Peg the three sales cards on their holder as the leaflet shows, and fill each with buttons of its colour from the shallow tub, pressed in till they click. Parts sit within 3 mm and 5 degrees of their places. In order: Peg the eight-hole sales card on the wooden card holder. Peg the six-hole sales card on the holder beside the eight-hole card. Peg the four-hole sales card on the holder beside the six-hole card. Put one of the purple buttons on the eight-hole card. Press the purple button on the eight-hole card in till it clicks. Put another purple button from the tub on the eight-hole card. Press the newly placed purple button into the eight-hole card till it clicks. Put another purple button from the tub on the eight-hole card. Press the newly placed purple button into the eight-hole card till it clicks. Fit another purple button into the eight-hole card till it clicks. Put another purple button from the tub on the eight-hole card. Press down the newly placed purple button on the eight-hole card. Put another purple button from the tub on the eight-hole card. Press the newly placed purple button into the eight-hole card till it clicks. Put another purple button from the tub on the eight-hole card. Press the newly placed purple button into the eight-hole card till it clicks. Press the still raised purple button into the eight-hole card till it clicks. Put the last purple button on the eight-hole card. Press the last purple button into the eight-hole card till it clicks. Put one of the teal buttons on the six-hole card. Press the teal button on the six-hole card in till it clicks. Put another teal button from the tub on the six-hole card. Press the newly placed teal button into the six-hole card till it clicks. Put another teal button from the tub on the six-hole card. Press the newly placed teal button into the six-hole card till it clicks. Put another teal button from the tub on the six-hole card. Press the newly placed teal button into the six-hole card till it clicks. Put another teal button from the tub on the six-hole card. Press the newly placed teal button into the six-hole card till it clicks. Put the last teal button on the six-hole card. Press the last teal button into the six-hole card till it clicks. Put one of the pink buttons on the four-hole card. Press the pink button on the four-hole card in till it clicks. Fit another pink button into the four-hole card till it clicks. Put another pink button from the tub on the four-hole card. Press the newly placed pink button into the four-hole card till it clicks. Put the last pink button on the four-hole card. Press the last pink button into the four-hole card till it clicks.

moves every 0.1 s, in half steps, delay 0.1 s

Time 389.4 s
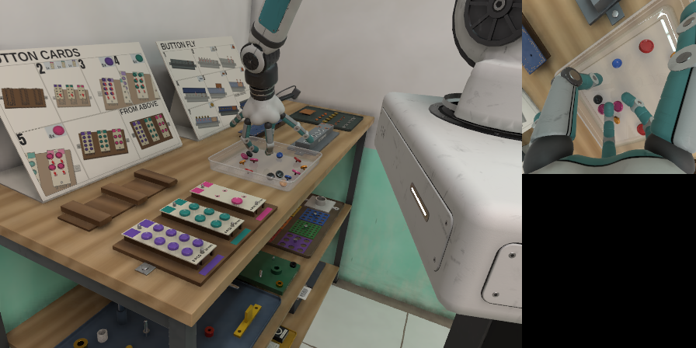C524 R510584493513594531465534413044t500470647i613464629m517524647r482524647l388464629e532447414

R482500497491468501500
R482500497491466501500
R482500497491466501500
R483502495491470503500
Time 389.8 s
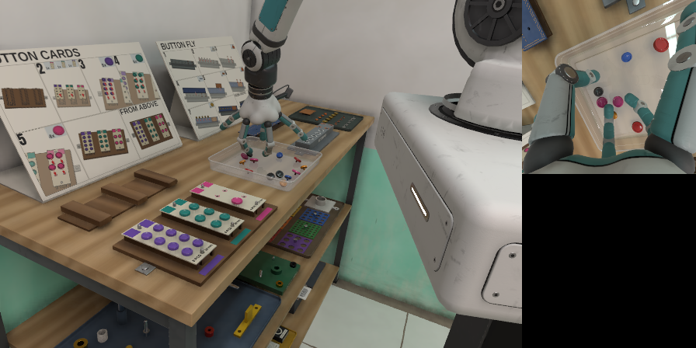C524 R506584493506596528484528405056t500464647i613464629m521529647r479529647l388464629e532448415

R489510495495480503500
R499518497
R503518499
R503512499t500502500m499498500r502498500
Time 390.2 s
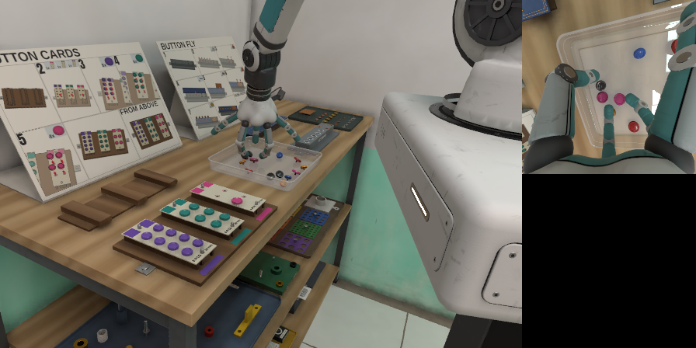C524 R503587492501597524499524403057t500463647i613464629m521530647r478529647l388464629e532450416

R501506496i500500501r502498499
R500502492t500503499i498500502m498498499r502497499l502501502
R500500492t500502500i500500501m499498500r502498500l499500500
R500500492t500505500m497496500r503495500
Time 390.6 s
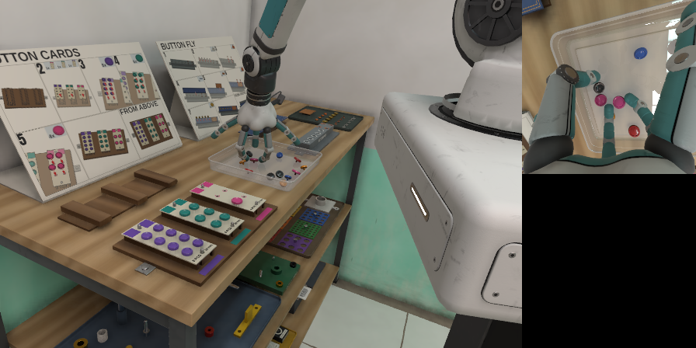C524 R503589492501597524498524403053t500465646i613464629m521528647r480528646l388464629e532451417

R502502492t500508500m495493500r505493500
R502500492t500510500m494491500r506492500
Rt500504500m500501500r500501500
Rt500504501m501503500r500503500
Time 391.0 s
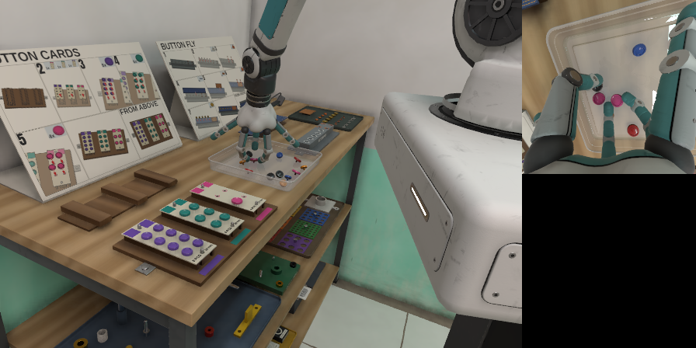C524 R503589491501597524498524403040t500473646i611464631m518523647r483522647l387464629e531451416

Rt500501499m497499498r503498498l501500501
Ri499500501m496496499r504496499l503501503
Ri498500502l504501504
Rl504501504
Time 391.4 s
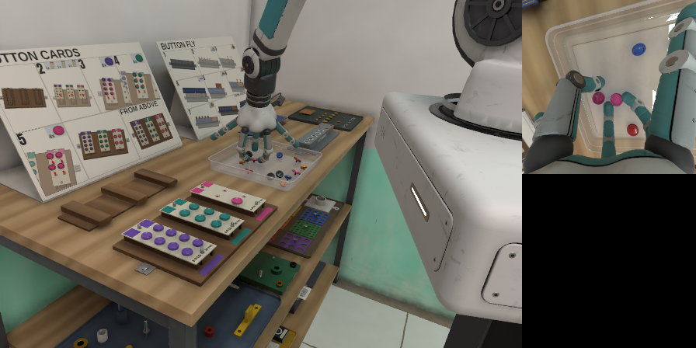C524 R503589491501597524498524403037t500476646i611464631m518522646r483521646l387464629e531451416

Ri498501502
hold
Rl501500501
Ri499500501
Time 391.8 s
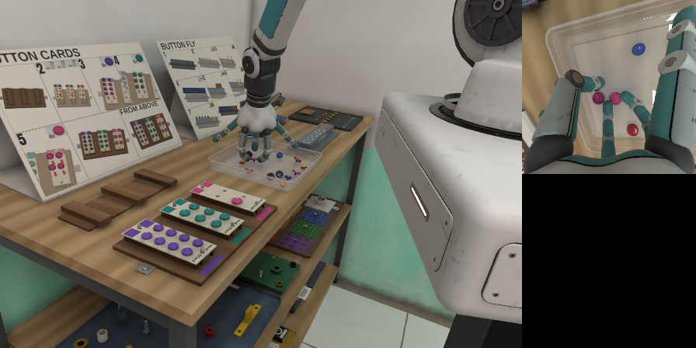C524 R503589491501597524498524403035t500476645i608465634m518520647r483519647l393465634e531451416

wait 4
R501496498
R501492498
R501486498
R503476499
R503468499
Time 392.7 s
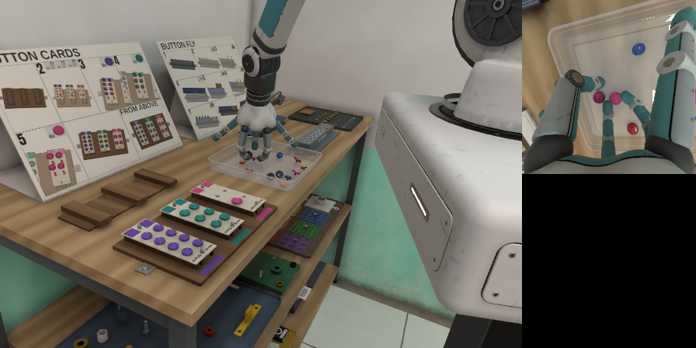C524 R503588491501597524498524403035t500476645i608465634m518520647r483519647l392465634e532450416

R503476499
hold
R501498498
hold
hold
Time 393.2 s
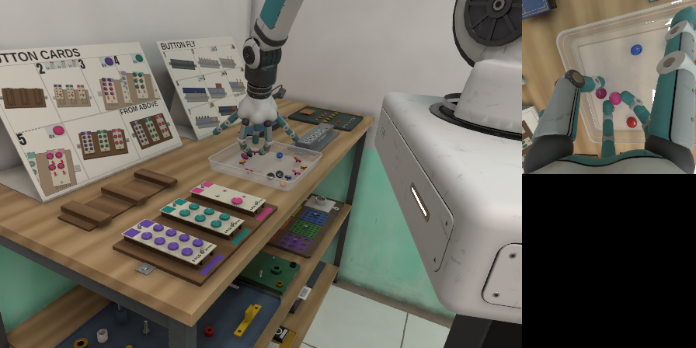C524 R503584491501597524498524403035t500476645i608465634m518520647r483519647l392465634e532447414

hold
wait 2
R501484484502502501500
R501474469504506499500
R498472451506510500500
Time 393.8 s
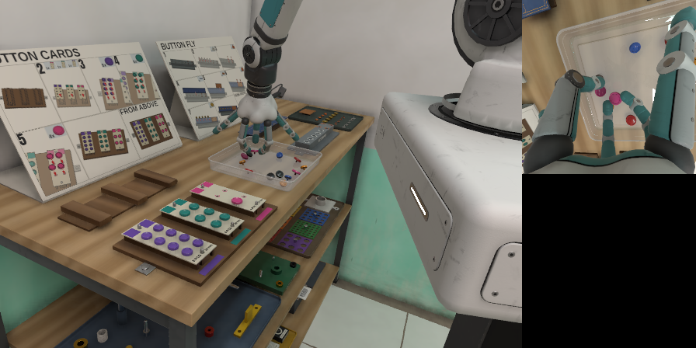C524 R503582489501597525497525403035t500476645i608465634m518520647r483519647l392465634e532446414

R498478441506512500500
R498482439509510499500
R498488439509510499500
R498490441506510500500
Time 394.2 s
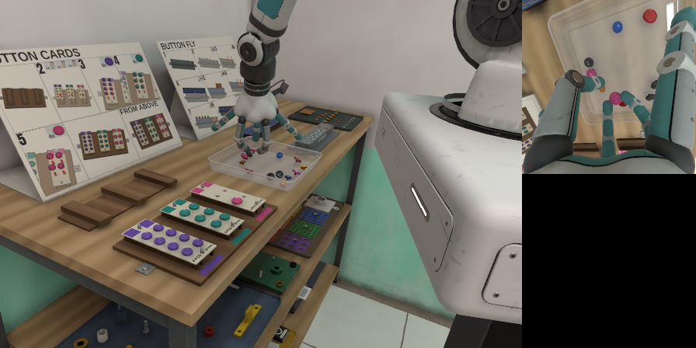C524 R502578476504595532489532406035t500476645i608465634m518520647r483519647l392465634e531436405

R499492443506510500500
R498494445507510498500
R499496443507510498500
R498496441507510498500
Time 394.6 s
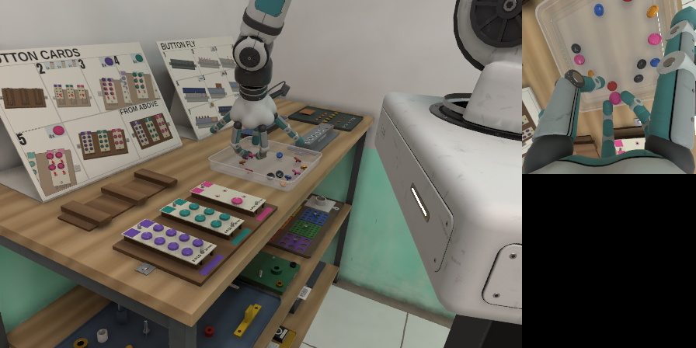C524 R502577466507593535484536408035t500476645i608465634m518520647r483519647l392465634e529433400

R498496439507510498500
R497498434507510498500
R497500430507512498500
R495502421509514499500
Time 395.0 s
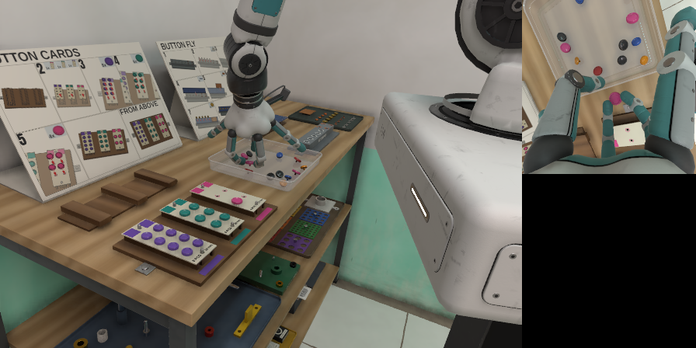C524 R501577451511591540477542412035t500476645i608465634m518520647r483519647l392465634e525429391

R497504415509514497500
R496508417509514497500
R497512428509514497500
R500516448507510498500
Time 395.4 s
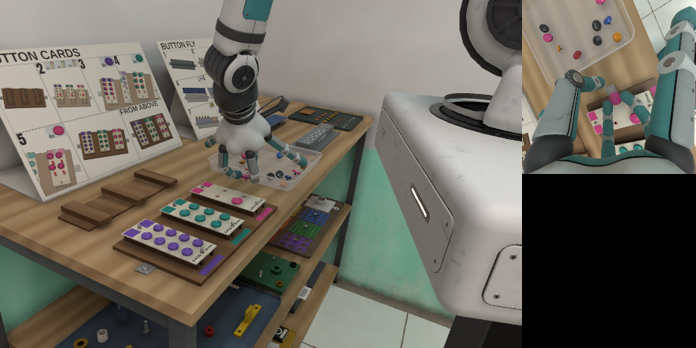C524 R500578434517587545469549418035t500476645i608465634m518520647r483519647l392465634e518428383

R499516468503506499500
R500510485
hold
hold
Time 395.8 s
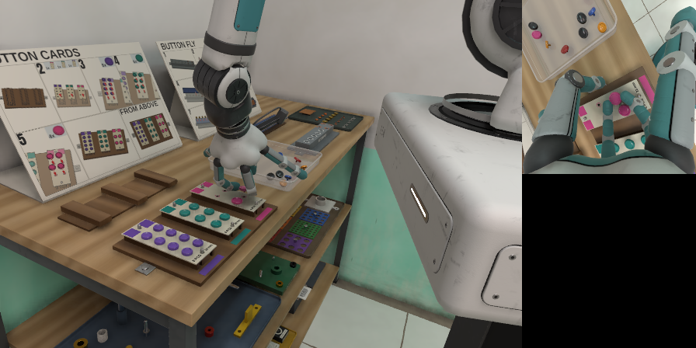C524 R500581429519587546467550420035t500476645i608465634m518520647r483519647l392465634e514430382

hold
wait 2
R501500503
hold
R502498501
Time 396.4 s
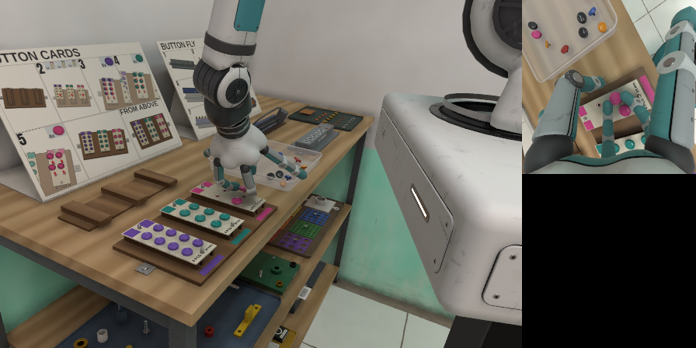C524 R500581430519587546467550420035t500476645i608465634m518520647r483519647l392465634e515430382

hold
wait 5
R502506501
R502514501
R503514499
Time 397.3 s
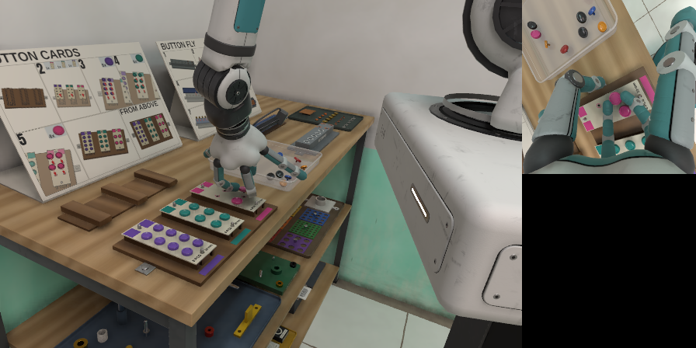C524 R500582430519587546467550420035t500476645i608465634m518520647r483519647l392465634e514430382

R503510499
hold
R503500497
Ri501500499m497500499r503500499l499500499
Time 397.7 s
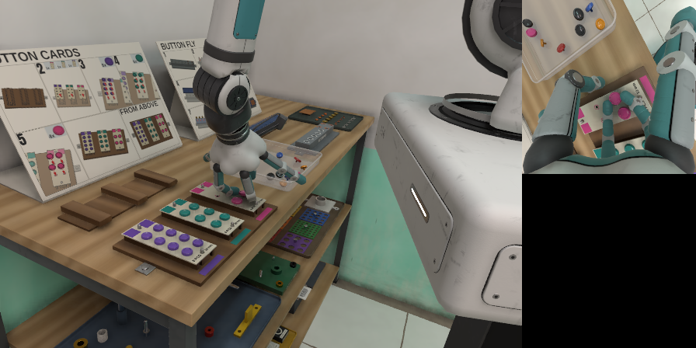C524 R500584430519587546467550420034t500476645i608465634m517520646r483519647l392465634e513432383

Rt500497501i503499497m498502500r501502500l496499497
Rt500496501i504499497m499503500r501504500
R502498501t500496501
R501498503t500495500m500506500r500506500l496499497
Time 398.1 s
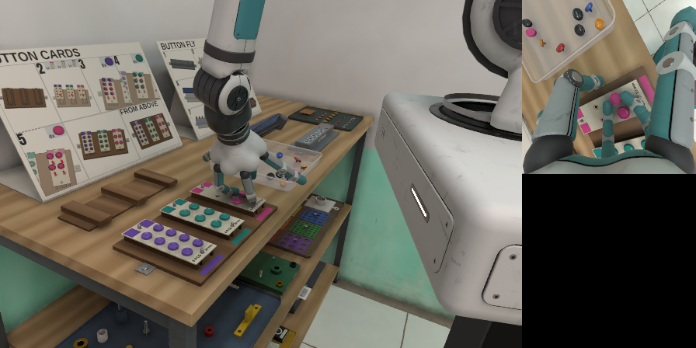C524 R500584430519587546467550420037t500473646i609465633m518520646r483520646l390464632e513432383

R503498503t500498500i503499497m499505500
R503496503t500495500m501507500r498508500
R503496503t500498501m501506501
R503498503t500495501m503508501r497509501
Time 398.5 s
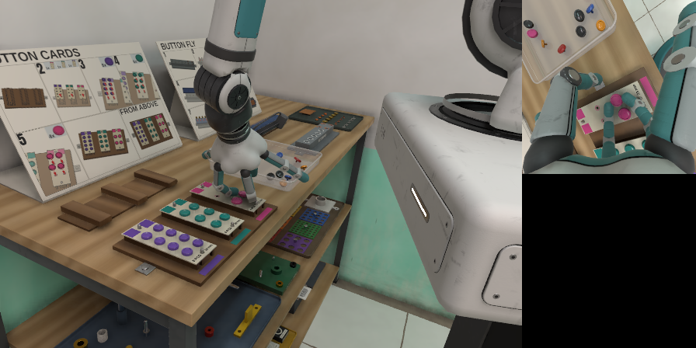C524 R500583430519587546467550420046t500469646i612464630m518525646r482525646l388464630e513432383

R503498503t500498500
R505496506t500495500m505509501r495509501
R505494506t500494500m507510501r493510501
Rt500495500m507509501r492509501
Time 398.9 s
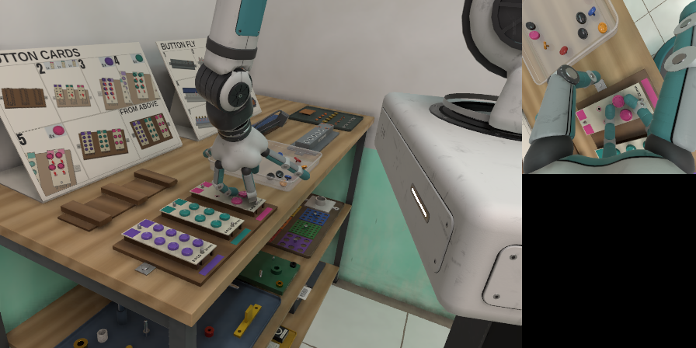C524 R500582431519587546467550420056t500465647i613463629m520531646r480531646l388464630e514431384

Rm506507501
Rr495505501
Rm504504501r496504501
R503500499m504503501r497503501
R504492501r497502502
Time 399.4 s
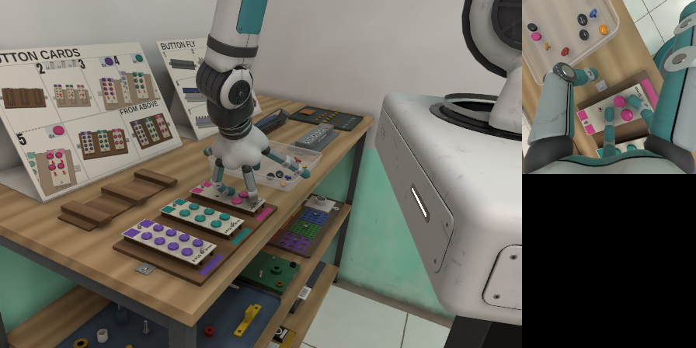C524 R500582432519587546467550420067t500461647i613463629m524535646r476535646l388464630e515431384

R503484503m502502501
R503482503m499498500r501498500
R499488502m497496500r503495499
R483496507m497495499r504495499
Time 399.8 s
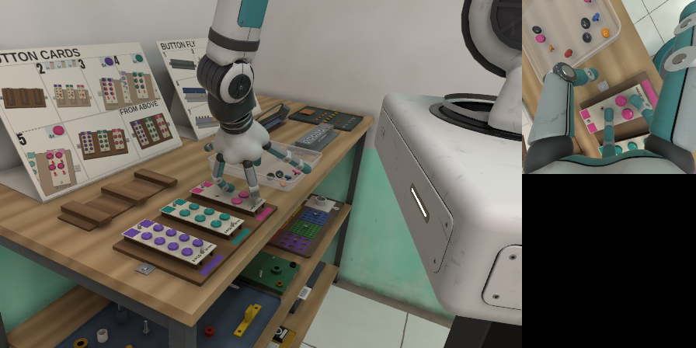C524 R501579432519587546467550420068t500461647i613463629m526535647r474535647l388464630e516429383

R466500515
R473502513
R492502506m499499500
R502504501
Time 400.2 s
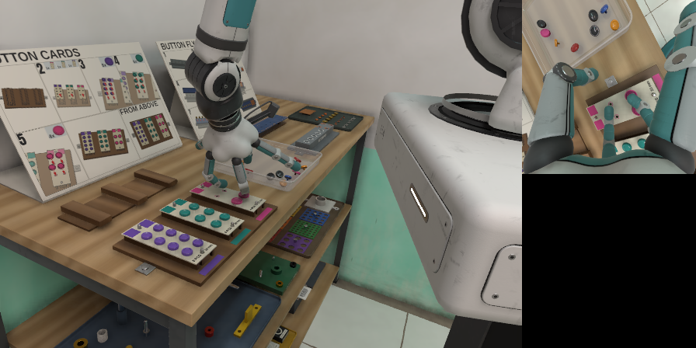C524 R495580434519587546467550420063t500461647i613463629m524532646r477532647l388464630e515431383

R504506499
R502508501
R502508501
hold
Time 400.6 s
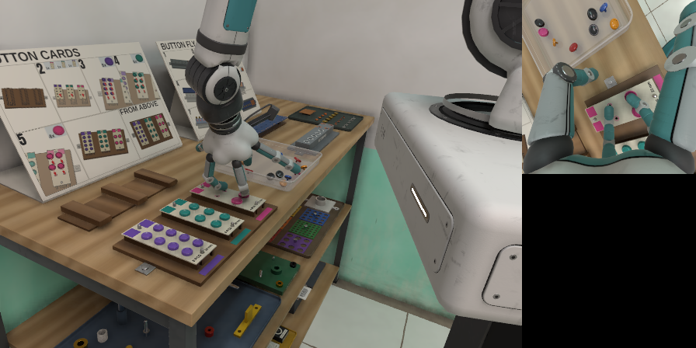C524 R496581434519587546467550420062t500461647i613463629m523530646r477532647l388464630e514432384

Rm500503501
R502502501
hold
R501500503m501505502
R505490518499502502500
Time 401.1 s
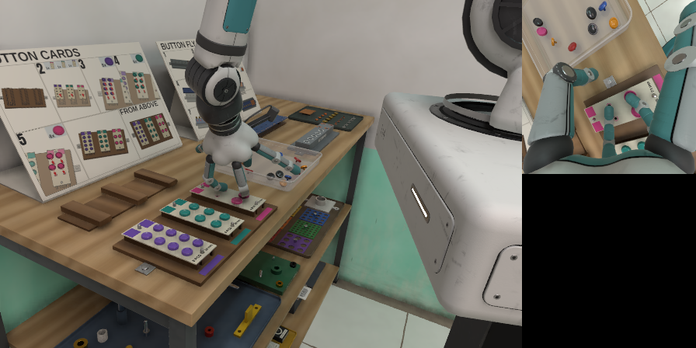C524 R496581434519587546467550420061t500461647i613463629m523529645r477532647l388464630e513432384

R506482540499506502500t500498500m502507502r499501500
R511482566497508503500t500495500m503507501r497504500
R513484586495510503500m503503500
R516488595492512504500m502501499
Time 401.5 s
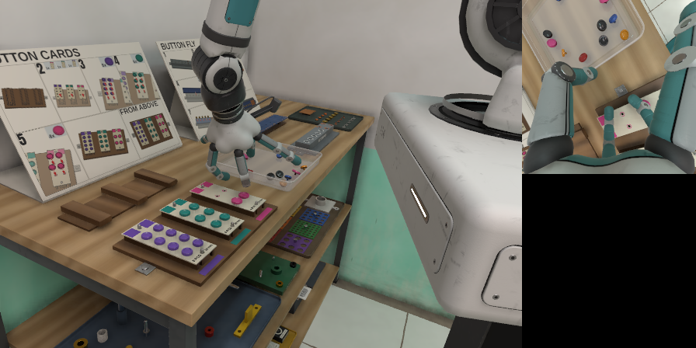C524 R497579444520588543463547420069t500458647i613463629m525536648r476534647l388464630e517431387

R515492595494510505500
R515494593495510503500m500499499
R517496593495510503500
R515500595494510505500
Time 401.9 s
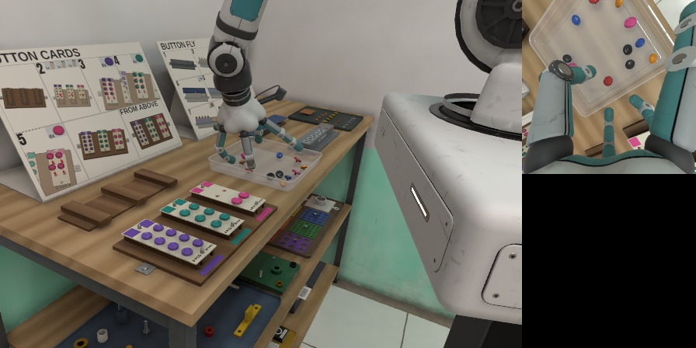C524 R500577465522590537456543421072t500456647i613463629m526536646r474536647l388464630e522435397

R515502593494510505500
R515504593494512505500
R516506591496512505500
R515510580496510505500
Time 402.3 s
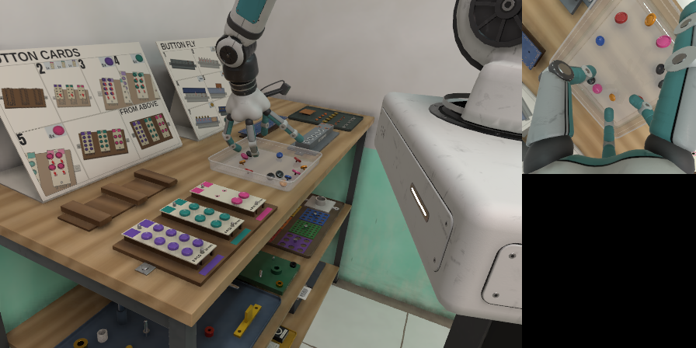C524 R503579485522593530448537423072t500456647i613463629m526536646r474536647l388464630e525443407

R511514564497508503500
R507514544
R505514525499502502500
R503508509
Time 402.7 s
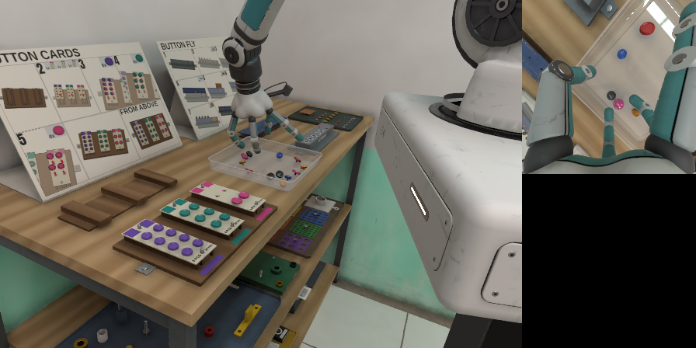C524 R504582498521594527443534425072t500456647i613463629m526536646r474536647l388464630e527452415

R504502501
hold
hold
hold
hold
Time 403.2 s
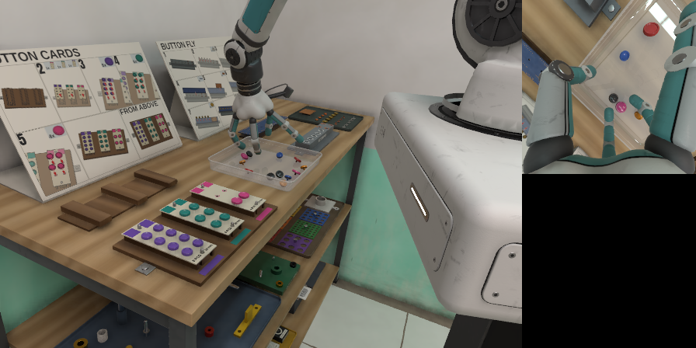C524 R505583498521594527443534425072t500456647i613463629m526536646r474536647l388464630e527454416

R501496498
R501496496
hold
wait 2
R501510498
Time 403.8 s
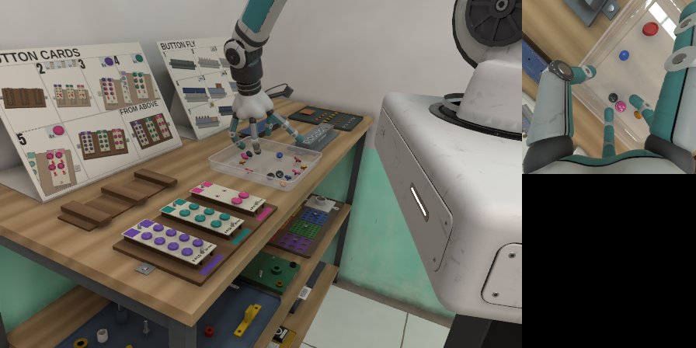C524 R505583498521594527443534425072t500456647i613463629m526536646r474536647l388464630e527454416

R501524498
R501524498
R503514499
R504504493
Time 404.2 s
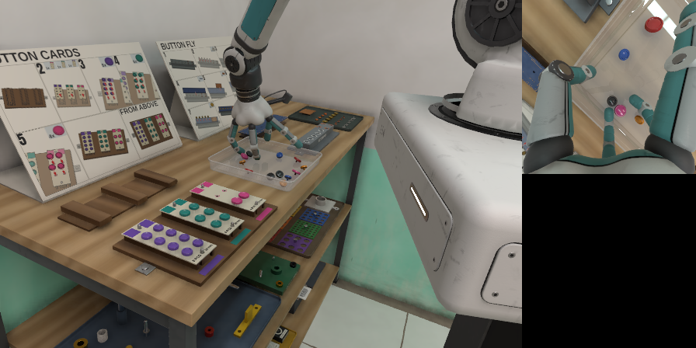C524 R505587498521594527443534425072t500456647i613463629m526536646r474536647l388464630e527457417

R507500490
R509498486
R508498488
R504496495
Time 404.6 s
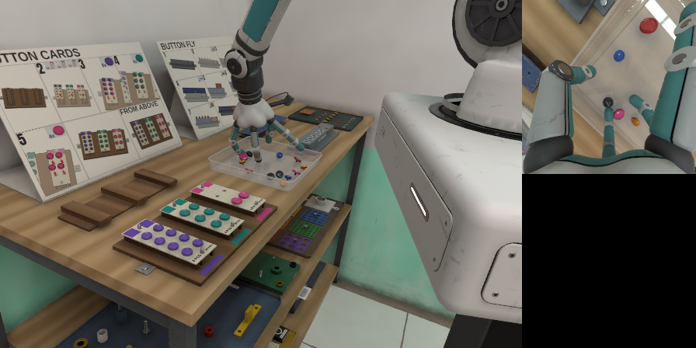C524 R506588496521594527443534425072t500456647i613463629m526536646r474536647l388464630e527456417

R499492502
R499476502
R500462500
R501468498
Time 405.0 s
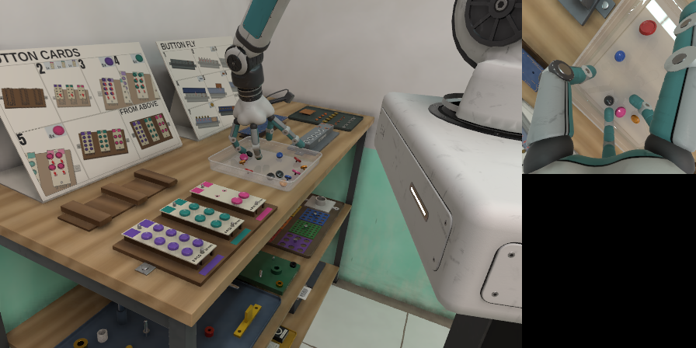C524 R506584497521594527443534425072t500456647i613463629m526536646r474536647l388464630e528453416

hold
hold
hold
R499494496503494499500
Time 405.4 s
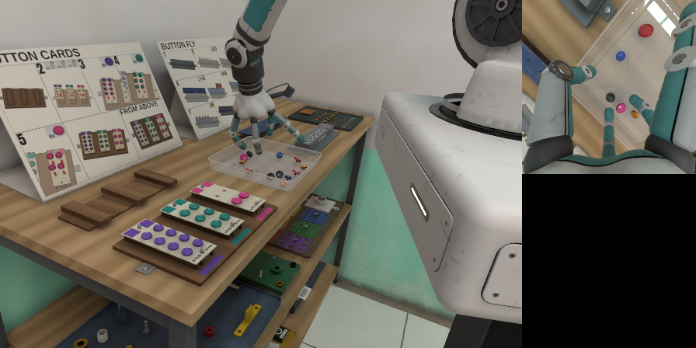C524 R506582497521594527443534425072t500456647i613463629m526536646r474536647l388464630e528452415

R497492495503484497500t500502500m499499500r501498500
R493492496505476497500t500505500m497496500r503496500
R491494495507470498500t500505500
R489496495508466496500t500505500r503496500
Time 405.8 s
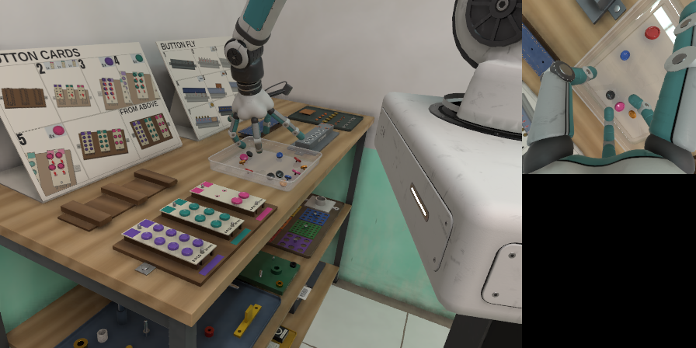C524 R504581496519593532454537419067t500459647i613463629m525534646r475534647l388464630e527451414

R487496494508466496500t500501500m499499500r501499500
R487496494507466498500t500508498i498501502m496495499r504494498l500499500
R490496493507466498500t500502500i501500500m500499500r501499500l499499499
R490496493509466499500t500502500m499499500r501498500
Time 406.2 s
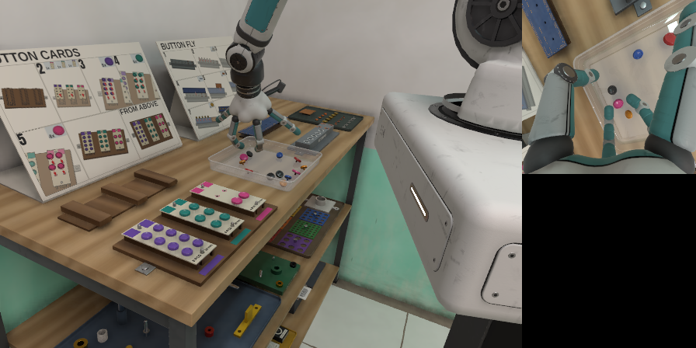C524 R501581496511591541476542412057t500465646i612464630m522530646r478530646l389464631e527448412

R488496492508466500500t500498501m500500501r500501501
R488498492508466500500
R490498493508466500500
R492498493506470500500t500499500
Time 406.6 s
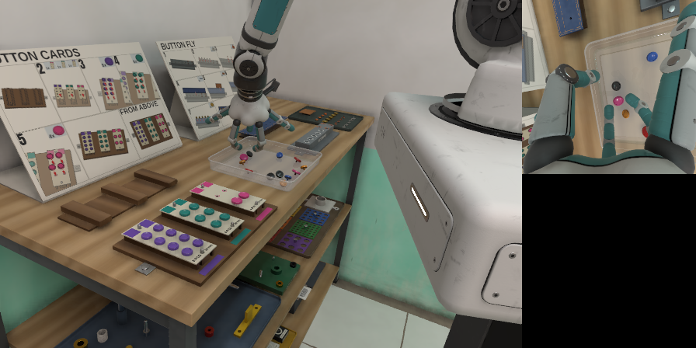C524 R498581495501588547499547412057t500464647i612464630m522530647r479530647l388463630e528445411

R494498494506474500500
R495498494506478502500
R495500494504480501500
R497498497504484501500
